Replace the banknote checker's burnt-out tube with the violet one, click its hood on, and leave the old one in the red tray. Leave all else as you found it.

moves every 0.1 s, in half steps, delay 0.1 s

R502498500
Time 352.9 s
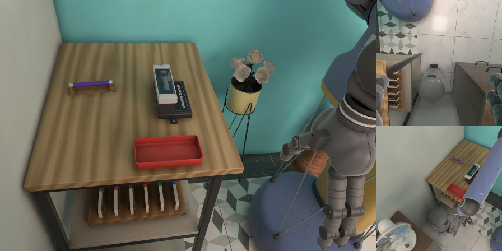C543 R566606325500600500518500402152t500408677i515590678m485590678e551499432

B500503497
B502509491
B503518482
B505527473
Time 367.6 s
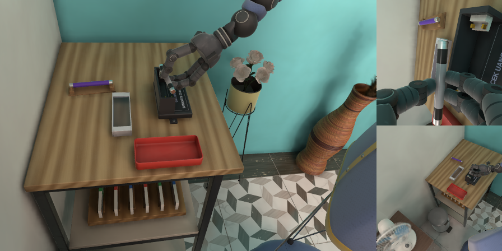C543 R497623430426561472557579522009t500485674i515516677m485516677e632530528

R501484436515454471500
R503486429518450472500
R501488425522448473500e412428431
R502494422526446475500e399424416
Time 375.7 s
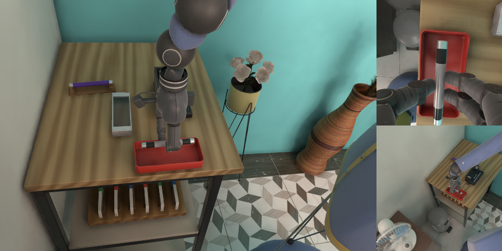C543 R501635376500600501480500598010t500484674i515516677m485516677e560490448

R500510500499502498500
R500522500
R500534500
R500540500
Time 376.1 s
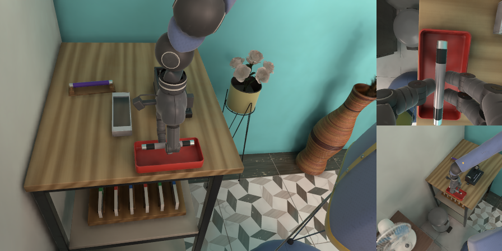C543 R501638377501600500481501598010t500484674i515516677m485516677e559492449

R502536499501502502500
R502526499
R502512499
hold
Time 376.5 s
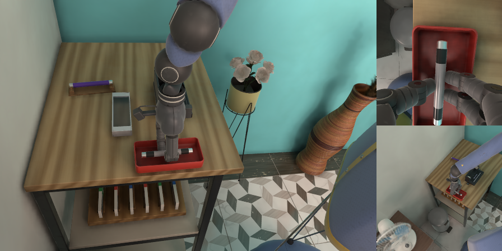C543 R501646377501600500482500598010t500484674i515516677m485516677e555497449

hold
R500500497t500511496i500491497m500491497
Rt500504499i500497499m500497499
Rt500499500i500501500m500501500
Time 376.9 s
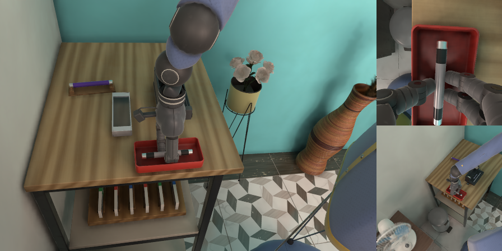C543 R501647377501600500482500598010t500484675i515516677m485517677e555497449

R500496497t500498500i500502500m500502500
R500488497t500497500i500503500m500503500
R500478497
R502470499i500502500m500502500
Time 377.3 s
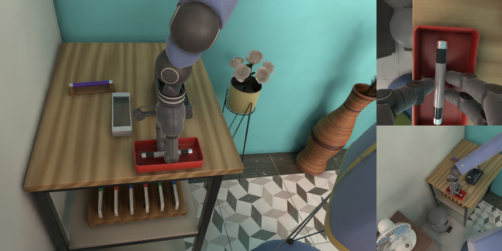C543 R501645377501600500482500598016t500481675i515519677m485519677e555497449

R502466499t500497500i500503500m500503500
R500476497t500496501i500503501m500503501
R500490497t500496501i500503501
Rm500502501
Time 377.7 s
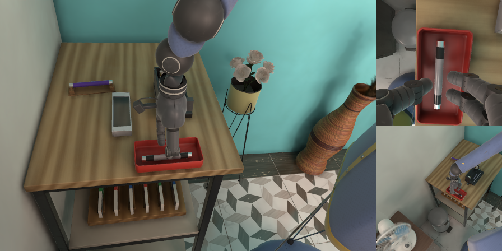C543 R501640377501600500482500598023t500477676i515522677m485522678e558493449

hold
R500496497t500496501i500504500m500504500
R494488505500498500500
R483478517e510488502
R459472541500498500500e514488507
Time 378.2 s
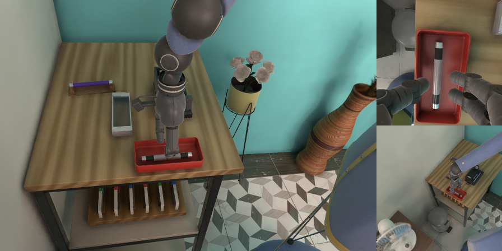C543 R500638378501600500481500598031t500473677i515526678m485526678e559493449

R436470563500498500500
R423476576500496500500
R417482582
R416486586501498502500
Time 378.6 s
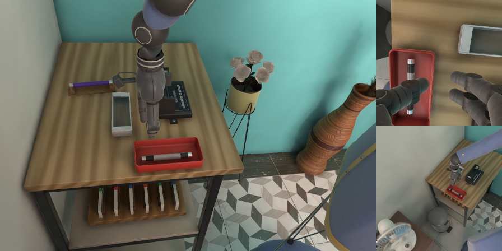C543 R485633393501600500479501598032t500472677i515527678m485527678e561491452

R416488586501496502500
R417488584e484514490
R415490586501496502500
R414494584
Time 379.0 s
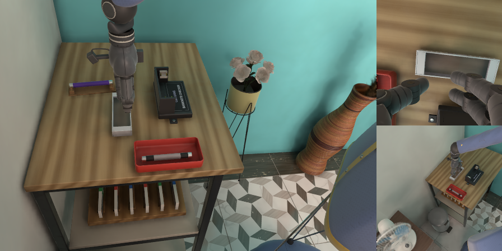C543 R467631412501600499476501597032t500472677i515527678m485527678e560494452

R414498584501496502500
R416498586
R417498584503498503500
R420504579503496503500
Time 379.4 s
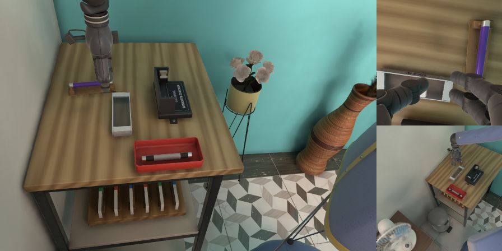C543 R448630432501600499474502597032t500472677i515527678m485527678e553500449

R427506571503496503500
R448510550
R469510529503498503500
R488506510
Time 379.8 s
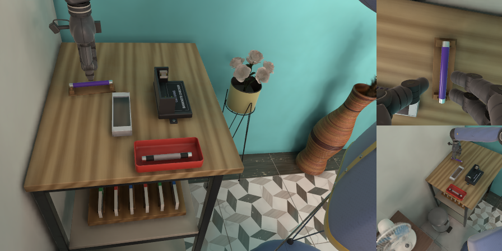C543 R434632446501600499472501596032t500472677i515527678m485527678e546510444

hold
R500498497
hold
R502500499
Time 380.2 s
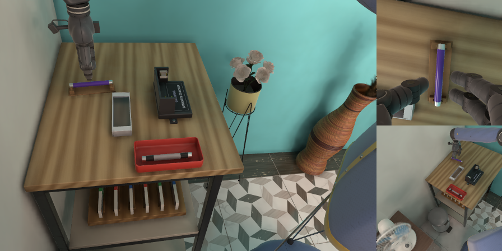C543 R433633447500600500471500596032t500472677i515527678m485527678e545511443

R503510497
R506522498
R506536498
R506544498
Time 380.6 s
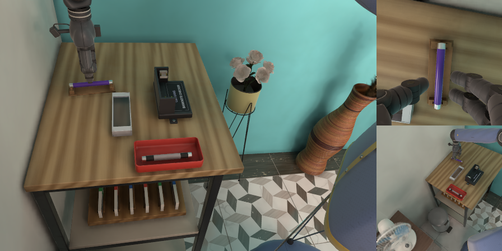C543 R433636447500600500471500596032t500472677i515527678m485527678e545513444

R503540497
R502528499
R503514497
hold
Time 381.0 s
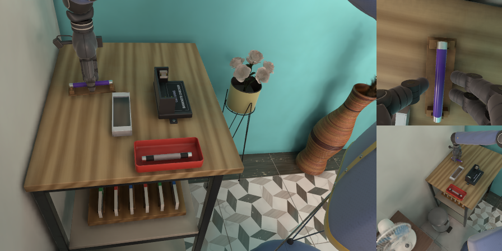C543 R434645447500600500471500596032t500472677i515527678m485527678e543517445

hold
R500496497
Rt500505500i500496500m500496500
R500500497t500513500i500488500m500488500
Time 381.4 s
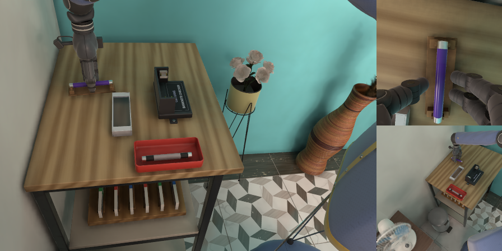C543 R434645447500600500471500596032t500472677i515527678m485527678e543517446

Rm500488500
R502500499t500506500i500494500m500494500
R502496499i500499500m500499500
R506484498t500511495i500493497m500492497
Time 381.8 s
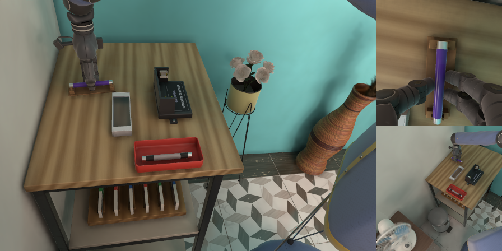C543 R434645447500600500471500596013t500482677i515518678m485518679e543518446

R512466495499502498500t500521490i500485494m500484494
R530446495490516498500t500527486i500479491m500479491
R551436495480532496500t500526486i500479491m500478490
R564440498475542495500t500526486i500478490
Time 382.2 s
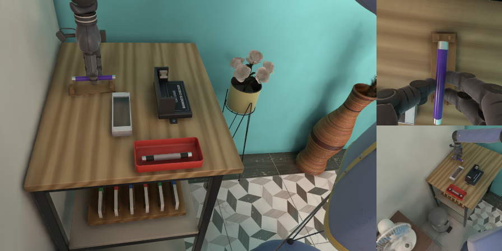C543 R438637446500600495479505598009t500485676i515517678m485517678e546513449

R567454495472546498500m500478490
R563464493470544499500
R561472495472542501500
R560476493473540502500
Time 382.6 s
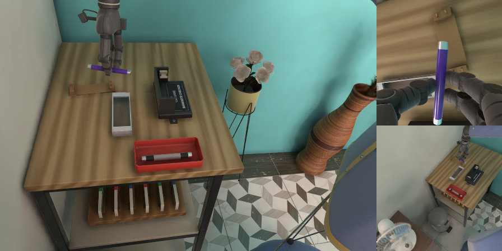C543 R452628445496597476511524596009t500485676i515517678m485517678e563509473

R559478492475540505500
R557480493475540508500
R557482493477538510500
R557486493477538510500
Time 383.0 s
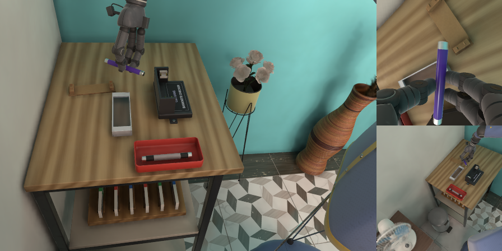C543 R464624444482591463537542583009t500485676i515517678m485517678e584516499

R555488490478538511500
R553492491479536513500
R553492491482536516500
R554494493483538517500
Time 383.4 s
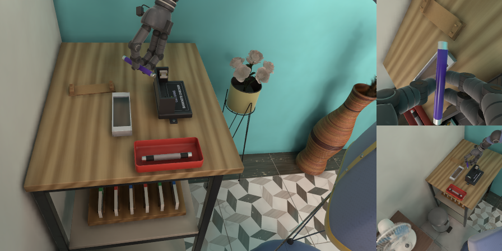C543 R475622442462582457553557563009t500485676i515517678m485517678e606527518

R555496490483538517500
R553500488484538519500
R552504490486538520500
R549506490487538522500
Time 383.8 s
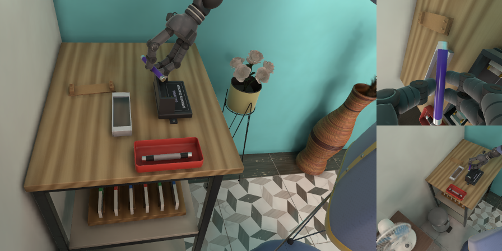C543 R487621441440571463560571538009t500485676i515517678m485517678e627539529

R545510491490536522500e561548522
R542514490491534521500
R536516490494532521500
R525520492497526515500
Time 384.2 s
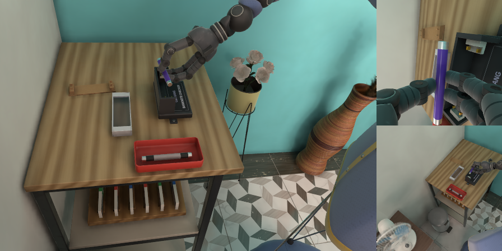C543 R496624440421557477555582517009t500485676i515517678m485517678e639549534

R515524495498516510500
R506516495500508506500
hold
hold
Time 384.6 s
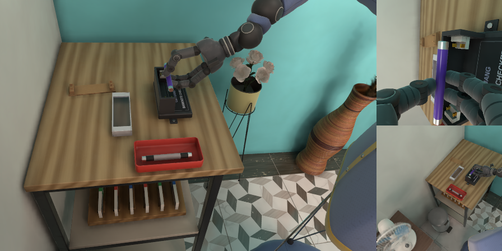C543 R498628439416551485551586510009t500485676i515517678m485517678e641557535

hold
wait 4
R497502497
R495510497t500525487m500477489
R495516497
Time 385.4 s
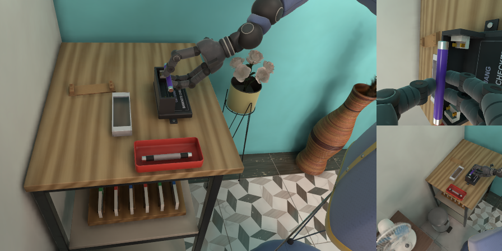C543 R498628439416552485551586510009t500485676i515517678m485517678e641557535

R496516498
R499518498e504514502
R502520499
R502520499
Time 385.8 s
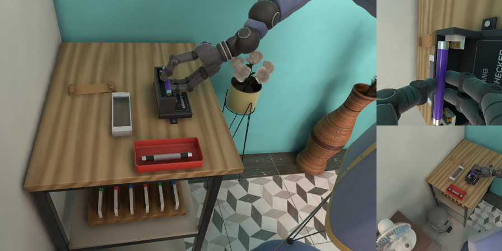C543 R497632439416552485551586510009t500485676i515517678m485516678e639560535

R500522497
R500522497
R503524497m500479491
Ri500482492m500482492
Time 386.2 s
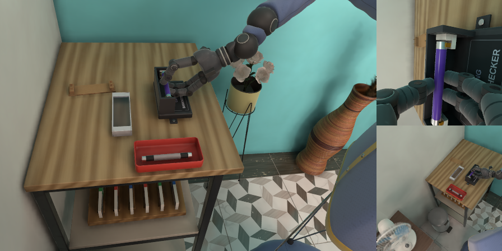C543 R497636439415551485550586510009t500483676i515514677m485514676e640564535

R500518497t500532485
hold
hold
R500506497t500517494i500492497m500492497
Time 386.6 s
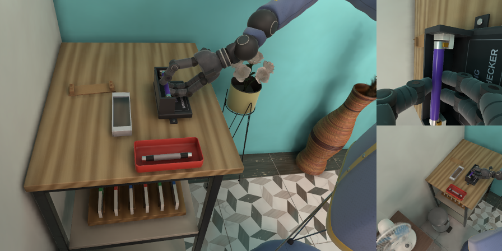C543 R497637440415550485549586510009t500480677i515511676m485511676e640565535

R500496497t500499500i500499500m500499500
R500492497t500498500i500501500m500501500
R500490497t500497500i500502500m500502500
R500488497t500497499i500503499m500503499
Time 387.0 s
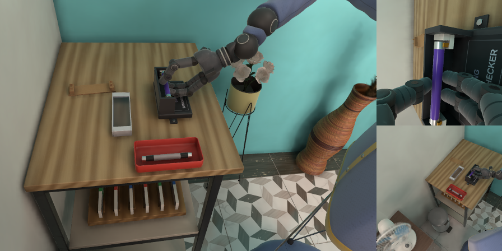C543 R497636440416551485550586510013t500478677i515514677m485514677e640564535

R505488496t500493500i500509500m500509500
R511488498t500486500i500520500m500520500e513492502
R518486500t500479500i500529501m500529501e521488503
R528472499t500475500i500529501m500529501
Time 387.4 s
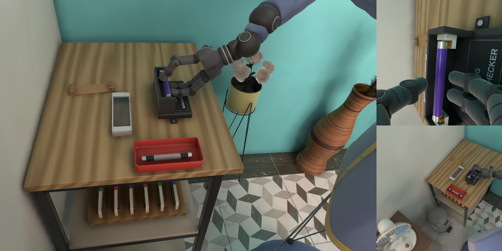C543 R499634440416551485551586510039t500467677i515529677m485528677e641562535

R533456495502500496500t500480500i500522501m500522501
R510452487503500482500e479438491
R479454476505500469500e420404474
R460460471507500462500e388382456
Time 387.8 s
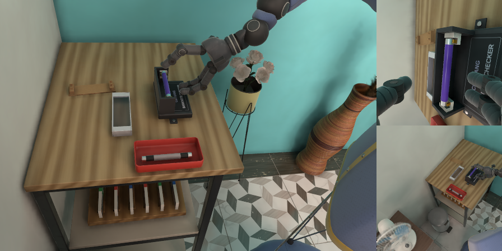C543 R503626438420558485557581511088t500444677i515555678m485554678e642554535

R453462469509500461500e382380443
R447468469507502459500e380394434
R441476469507502459500e378412426
R439486468509500461500e380430421
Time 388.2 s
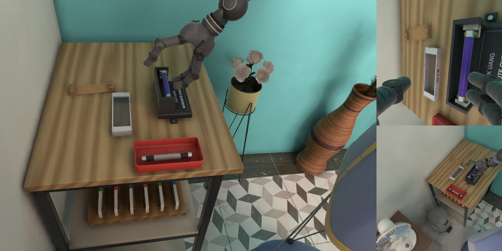C543 R493620433439579489577562514090t500443677i515556678m485555678e617530524

R437492470508500464500
R440498470508500467500
R443504470507500468500
R445508473506500471500
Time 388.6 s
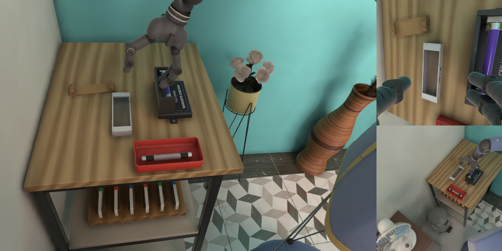C543 R480620427463593493591538517090t500443677i515556678m485555678e592518506

R447514475506500471500
R452524475508502472500
R455532475506500474500
R458542478506500474500e416516411
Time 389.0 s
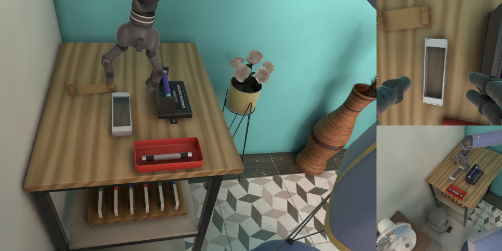C543 R469625422484599497597516518090t500443677i515556678m485555678e572515488

R463552482506500476500e420514407
R475548487504500483500e444512432
R489536494502500493500
R499520498
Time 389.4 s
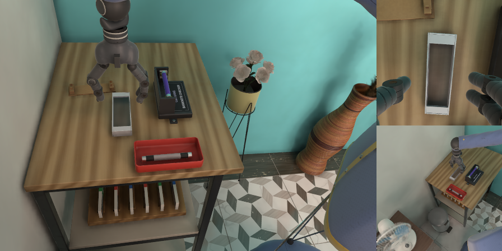C543 R462635419500600499598500519090t500443677i515556678m485555678e556518470

hold
hold
hold
R502508496t500503500i500497500m500497500
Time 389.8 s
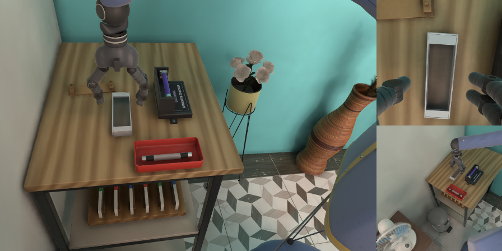C543 R462637419500600499598500519090t500443677i515556678m485555678e555519470

R502522496t500511500i500488500m500488500
R500536497t500511500
R502542496t500511500i500488500m500488500
R502538496t500512500i500488500m500488500
